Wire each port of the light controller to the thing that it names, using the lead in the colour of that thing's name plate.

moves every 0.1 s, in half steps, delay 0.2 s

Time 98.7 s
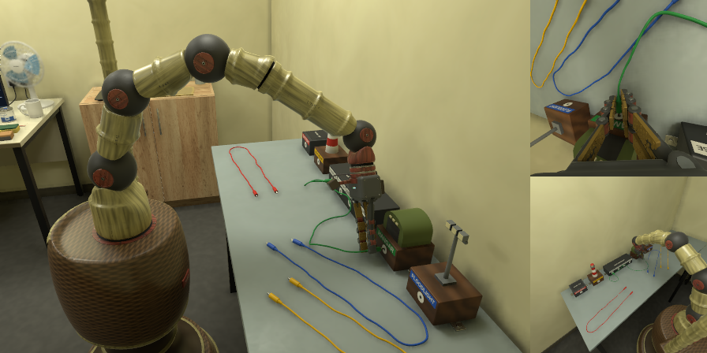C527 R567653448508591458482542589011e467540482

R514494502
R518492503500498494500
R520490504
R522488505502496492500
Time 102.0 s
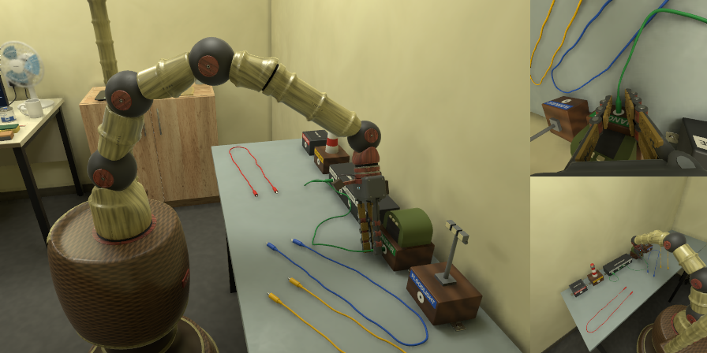C527 R569654449508591459482542589027e469541482

R461460538513502485518
R457464539522504475500
R459476538530506470500
R462484536537506467500
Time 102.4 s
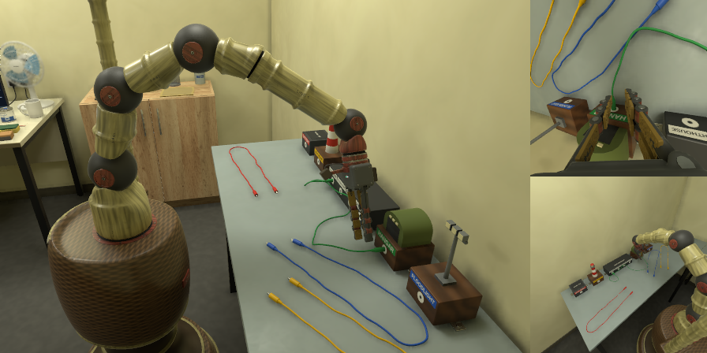C527 R563647455515592464486538592027e460534484

R462488534537508469500
R464490535535512475500
R465492538531514480500
R467492540525516487500
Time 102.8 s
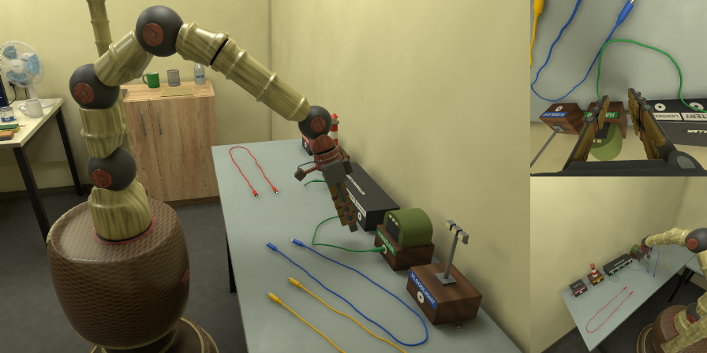C527 R555644464536592486499516599043e441525482

R463492545521520494500
R456492562521526498500
R447492576525532501500
R443492585527536502500
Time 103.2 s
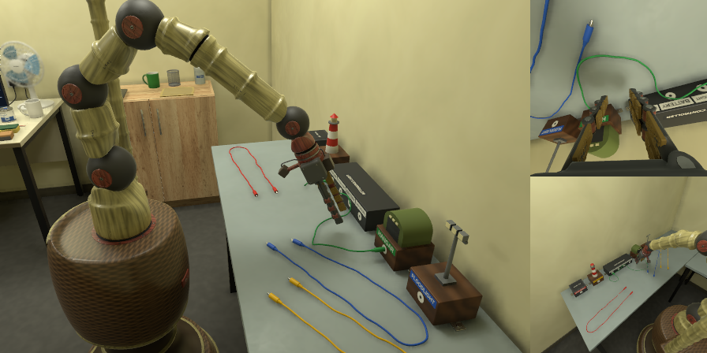C527 R548642472543590495512499599045e431521483

R440492588529538502500
R439496590528538504500
R441498591528536504500
R441500591527536506500
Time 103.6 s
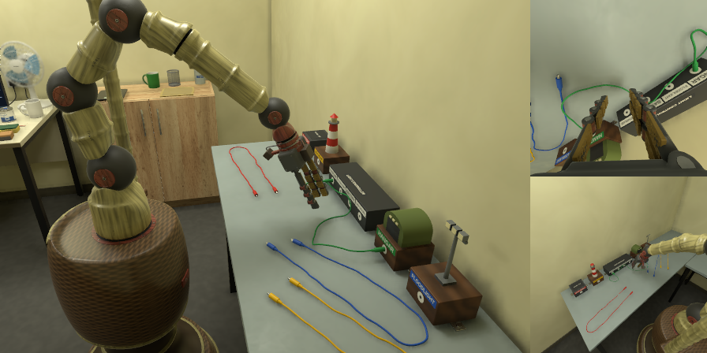C527 R535641492542591501542480589045e420518487

R441498589529538507500
R445500585529536507500
R446502582526534510500
R452502575520532517500
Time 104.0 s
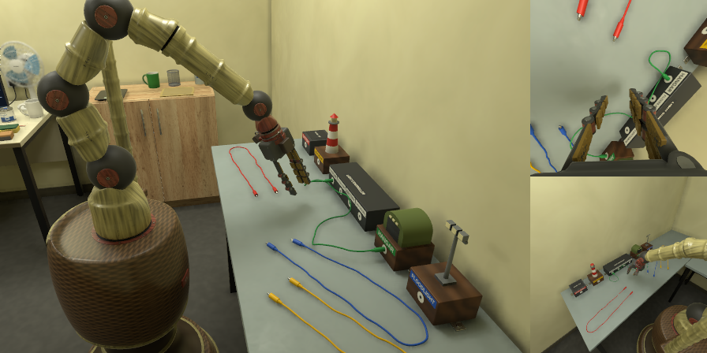C527 R522641512540591507565466568045e412516489

R458502569514528523500
R466504563505526533500
R472504558498524539500
R473510554494520540500
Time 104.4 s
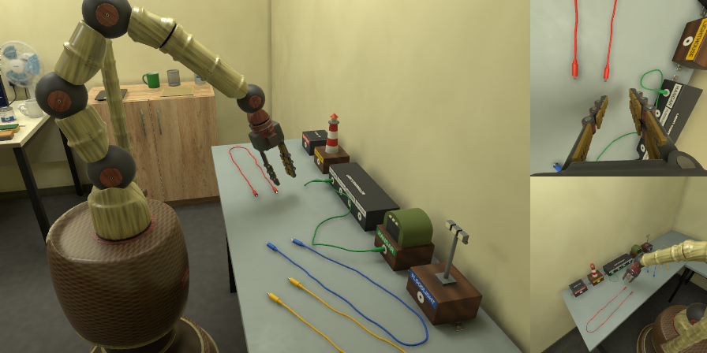C527 R512642528529595509584470546045e410515491

R472514552491516535500
R476524539492510525500
R481530521496504513500
R488528505
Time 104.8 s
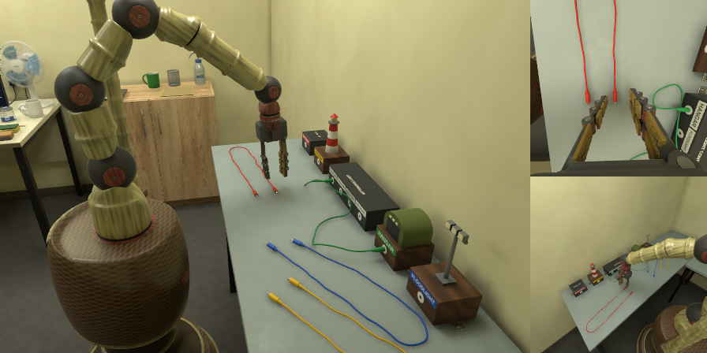C527 R507645539506600502594494535045e423517499

R497520497
R499510496
R501504496
R501500498500500500500
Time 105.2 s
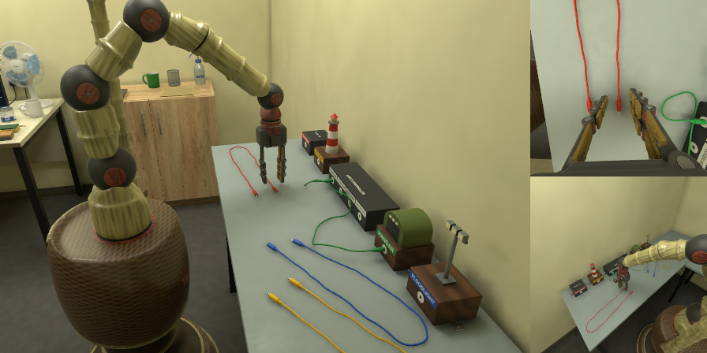C527 R505651542500600500594500533045e428519503

hold
hold
hold
hold
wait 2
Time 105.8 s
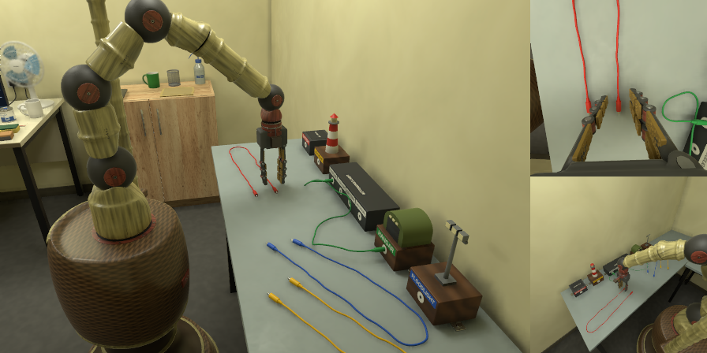C527 R505652542500600500594500533045e429520503

R500504492500502500482
R500512485
R500518485
R502520488
R500518494
R499510498
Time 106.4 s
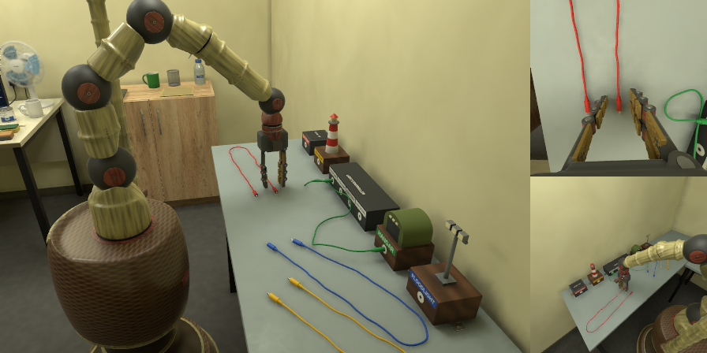C527 R506655540500600500595500532045e430521503

R499502498
hold
hold
hold
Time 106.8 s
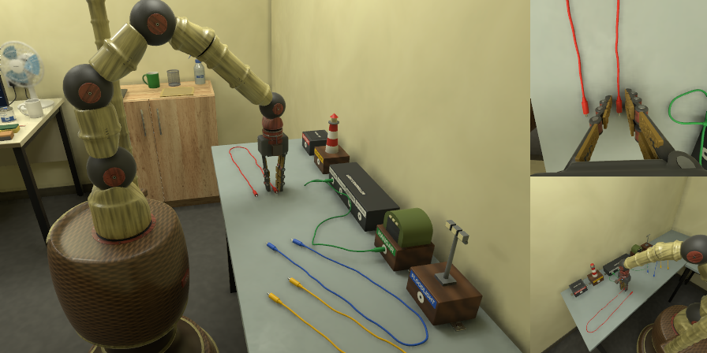C527 R506658539499600500595501532027e432522503

hold
R498498499501500498473
hold
hold
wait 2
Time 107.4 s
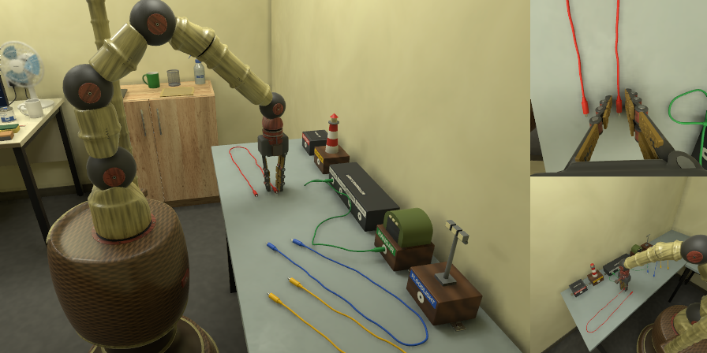C527 R506658539499600500595501532027e432522503

hold
hold
hold
R499496498
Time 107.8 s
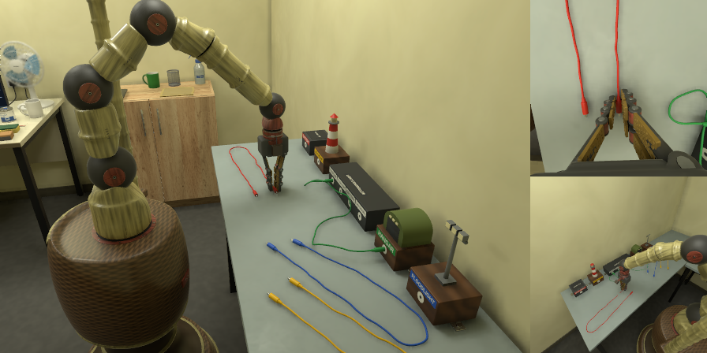C527 R506658539500600500595500532011e432522503

R499498498
hold
R498500499
hold
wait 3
